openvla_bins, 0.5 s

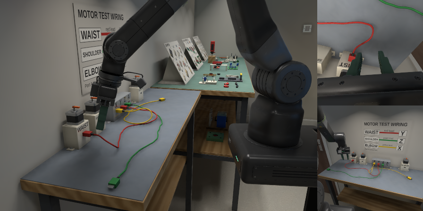R -168 51 738, -25 94 25, 14 29 -95, 35. Camera 362, -1 -96 -29

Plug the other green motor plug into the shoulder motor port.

156 135 80 129 62 107 81
